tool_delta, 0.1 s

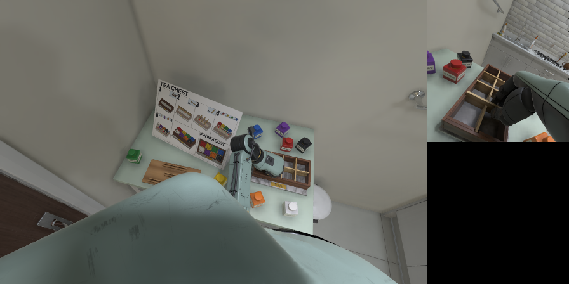R 250 834 403, 11 98 14, 94 -6 -33, 0, tips 19 45 149, 31 64 150, 8 66 149, -13 52 67. Base. Head 62 57. Camera 893, 0 84 55, 100 0 0

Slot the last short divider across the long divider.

R498500508500500500499t501511497i499495498m499497498r500500500 B500500500 E500500
